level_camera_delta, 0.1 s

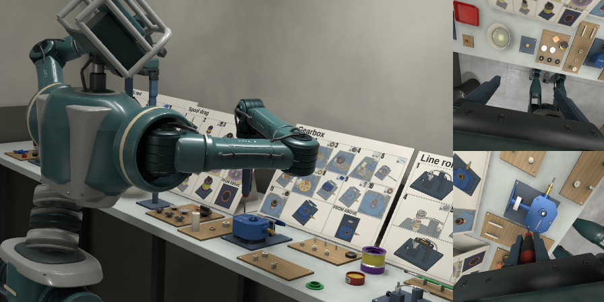R 78 481 1850, 1 100 2, -18 2 -98, 20. L -232 285 2043, 0 100 0, 64 0 -76, 110. Base. Camera 1416, 1 20 98, 100 -5 0

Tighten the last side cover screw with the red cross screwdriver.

R498504499500558501480 L500500500
